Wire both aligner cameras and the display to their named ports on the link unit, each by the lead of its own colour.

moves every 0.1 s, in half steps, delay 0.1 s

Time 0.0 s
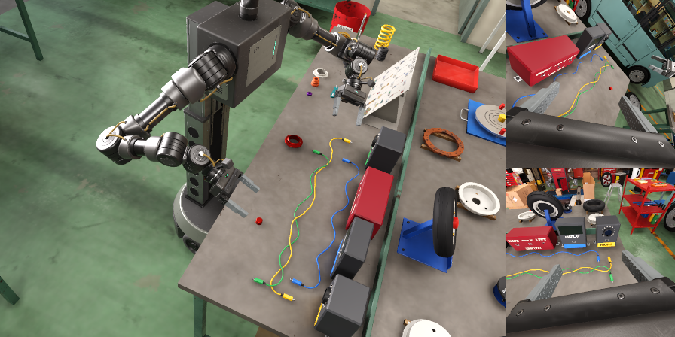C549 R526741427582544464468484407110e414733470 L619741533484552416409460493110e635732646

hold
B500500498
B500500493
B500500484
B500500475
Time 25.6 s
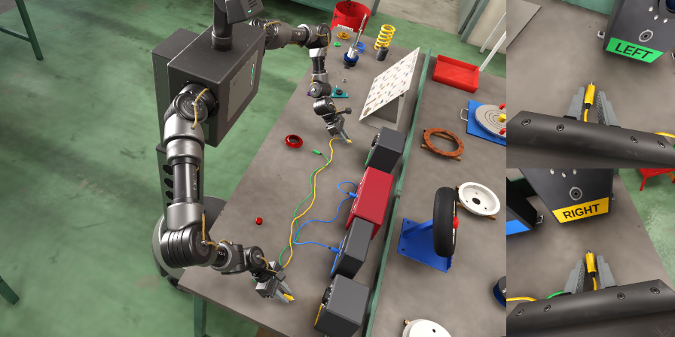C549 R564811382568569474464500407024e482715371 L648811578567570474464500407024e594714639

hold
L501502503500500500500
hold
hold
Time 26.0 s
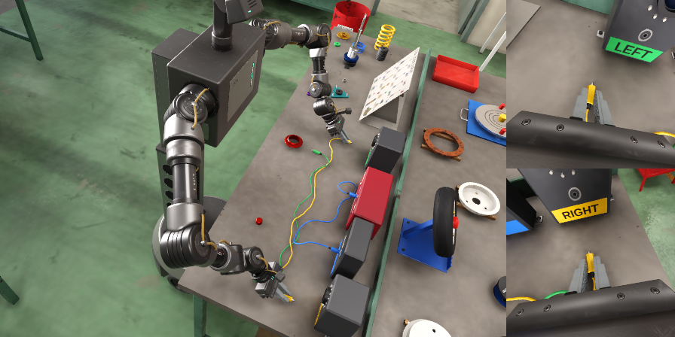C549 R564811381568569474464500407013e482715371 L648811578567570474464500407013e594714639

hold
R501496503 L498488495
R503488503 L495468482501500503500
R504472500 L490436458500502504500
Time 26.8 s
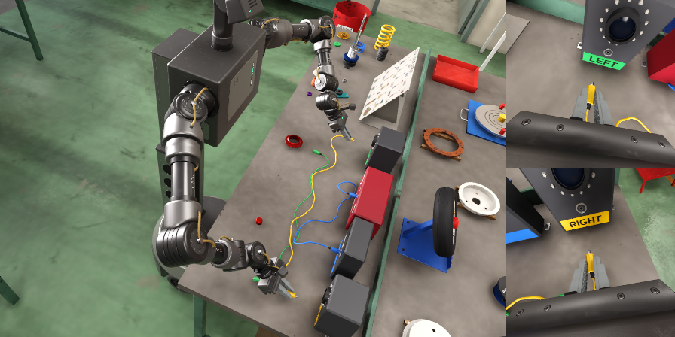C549 R565804382568568474464500407013e480712370 L643794564563573473463498407013e597706639

R517456496502502496500 L465452380501504509500e566480402
R521468496501502498500 L462470375e570490373
R525480491499504502500 L461486372501502503500e567500355
R532496487500504504500 L461512372500502496500e548522342
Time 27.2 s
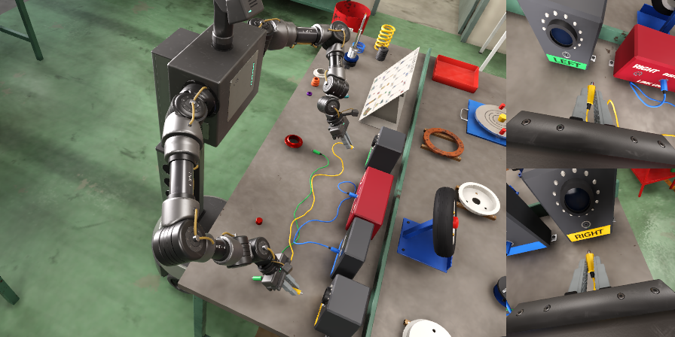C549 R568796381569567473463501407013e478708369 L636785540559576472461496408013e609702622

R535506485500504504500 L470534378500500489500e532544346
R535510485500502504500 L482550390500500489500
R532508486 L498550408500498489500
R526504490 L516540433
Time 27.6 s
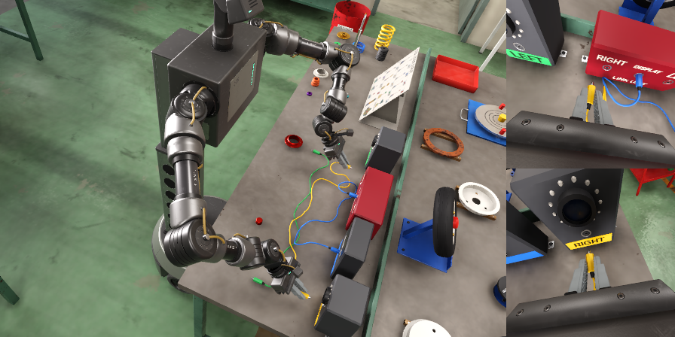C549 R575797378566569472461500408013e485707370 L631792517563572472460499408013e616709592

R518502495 L523528456498500495500
R511500496 L522514479
L515506491
hold
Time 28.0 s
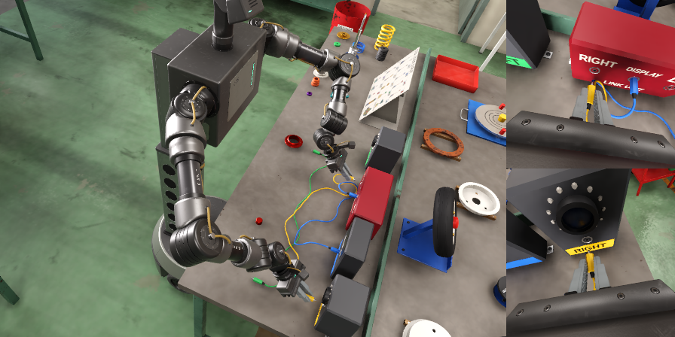C549 R579798377566569472461500408013e488708370 L635797508566570472460500408013e616714582

R500500500
hold
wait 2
R507498499 L505500498
R513498495 L511500494
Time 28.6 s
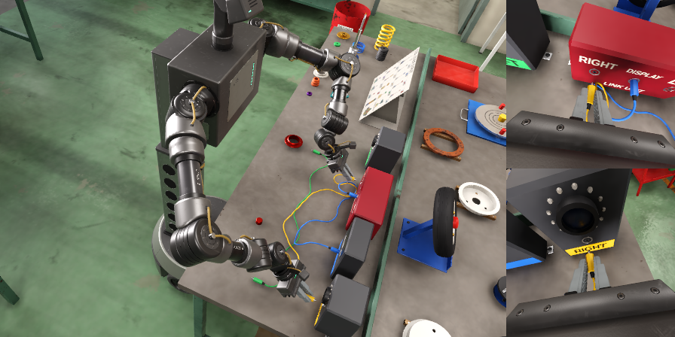C549 R579798377566569472461500408013e488708370 L636797508566570472460500408013e616713582

R518498493 L517500492
R518500493 L519500491
R517500492 L517500492
R515500491499502502500 L514498493
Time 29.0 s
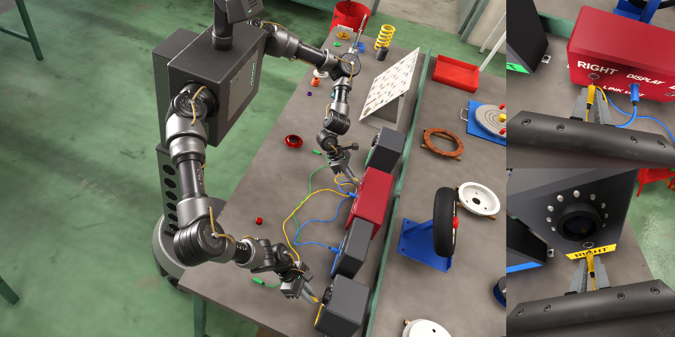C549 R582798375566569472461500408013e490708371 L639798507566570472460500408013e616713581

R514498493 L513498495
R515498496 L516498494
R516500494 L516500494
R518500493 L517500492
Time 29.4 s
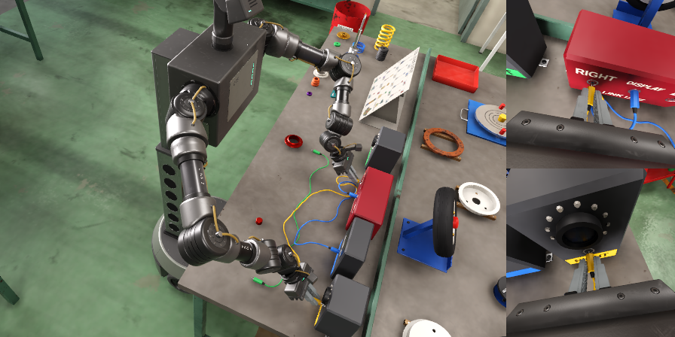C549 R584798374565570471460499408013e493708371 L642797506566570472460500408011e616712580

R522500490 L521500492
R527500488 L524502491
R532500486 L529502489
R536500483 L532502487
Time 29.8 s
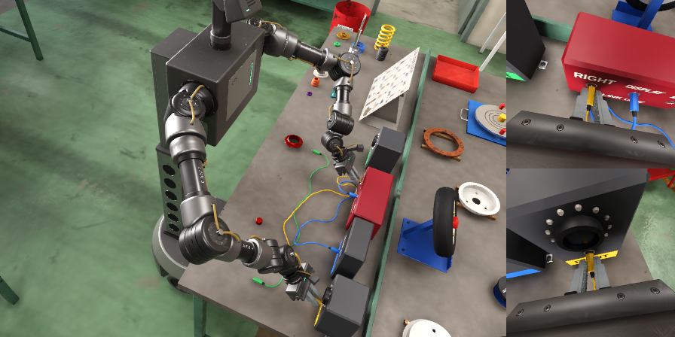C549 R585797374565571472460499408013e494708372 L643797505565571472460500408013e616712579

R535500485 L527502488
L526502490
hold
hold
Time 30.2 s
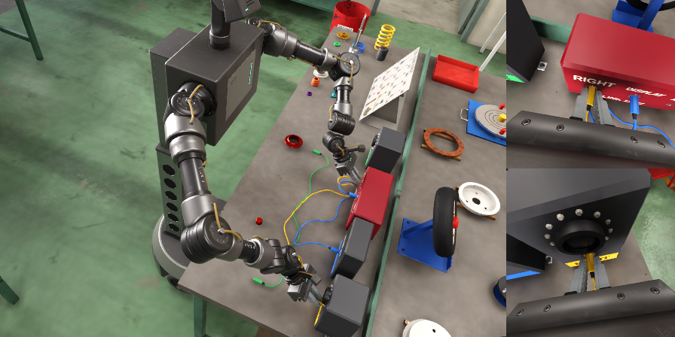C549 R586798373564571472460499408013e496708372 L644797505565571472460500409013e616712578

R521498492 L516502494
R511498496 L508502497
R504498500 L502502501
R499498502 L497500503
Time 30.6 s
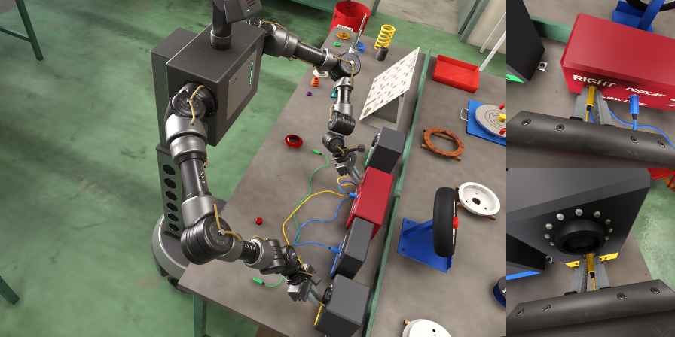C549 R586798373564571471460499408013e495708372 L644797505565570472460500408013e616712579

R498498504
hold
hold
R498498504501498498513 L498500504502500501514
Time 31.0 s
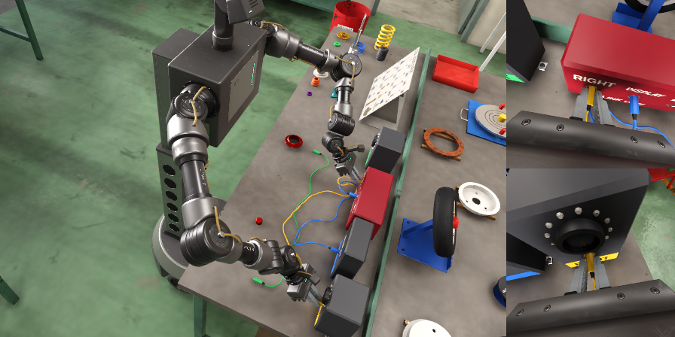C549 R586798373565570471460499408013e494708372 L644797505566570472460500408013e616712579

Le502496496
L497500503
hold
R497496501500500500504 L497498501500500500503
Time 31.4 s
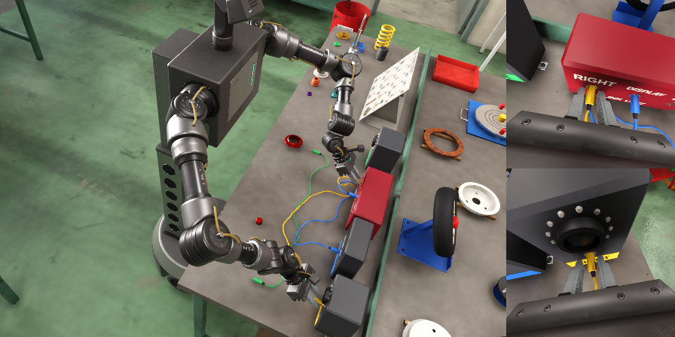C549 R586797374566570472460500408026e493708372 L643797505565570472460501408027e616712579

R488488503 L489488506
R472472510500502500507e476476490 L475472513497498501507
R446444520504504500500 L450448526493492506500
R424420526512508498500 L429428539489486510500e502496525
